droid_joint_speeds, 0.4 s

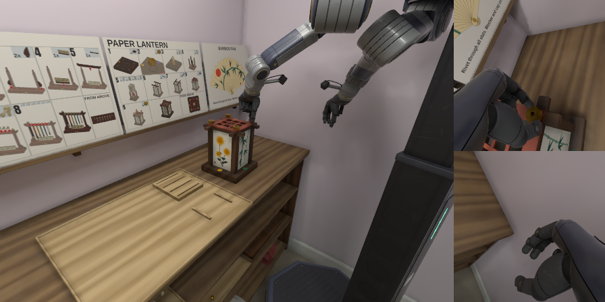R joints -97 75 139 131 -24 -33 -30, 303 -199 218, 0 0 -100, 83 -56 0, 34, tips 15 23 125, 24 71 126, 6 71 125, -10 40 67, -21 39 60. L joints -53 93 127 108 -37 -59 -109, 457 113 233, -2 0 -100, -89 46 1, 10, tips 15 -29 124, 15 -63 125, 6 -45 63, -10 -42 56, -22 -41 51. Torso joints 727. Base. Camera -256 693 498, 76 -49 -41, -53 -85 3

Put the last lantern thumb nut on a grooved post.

[0.00, 0.00, 0.00, 0.00, 0.00, 0.00, 0.00, 0.65, 0.000, 0.000, 0.000, 0.000, 0.000, 0.000, 0.000, 0.000, 0.000, 0.000, 0.000, 0.000, 0.000, 0.000, 0.000, 0.00, 0.00, 0.00, 0.00, 0.00, 0.00, 0.00, 0.81, -0.003, 0.043, 0.008, -0.003, -0.042, 0.008, 0.000, 0.000, 0.003, 0.000, 0.000, 0.000, 0.000, 0.000, 0.000, 0.000, 0.000, 0.000, 0.000]
